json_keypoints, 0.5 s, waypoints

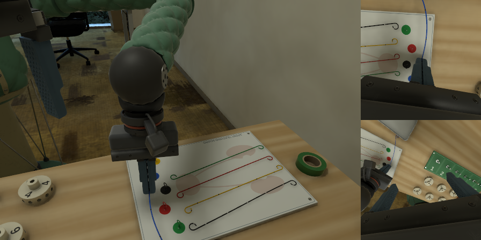R 828 -206 290, 0 0 -100, 0 -100 0, 110. L 834 -29 54, 13 -16 -98, -77 -63 0, 1. Camera 1032 -250 407, -42 71 -57, 86 52 1
{"right": {"points": [828.0, -206.3, 409.8, 827.7, -141.5, 289.7, 827.8, -271.5, 289.9]}, "left": {"points": [818.3, -10.3, 171.7, 826.4, -35.9, 54.3, 842.4, -22.8, 54.3]}}

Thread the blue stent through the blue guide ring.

{"right": {"points": [827.6, -205.6, 410.1, 827.4, -140.9, 289.9, 827.5, -270.9, 290.3]}, "left": {"points": [818.7, -12.6, 184.0, 825.8, -38.9, 66.5, 844.2, -23.7, 66.6]}}
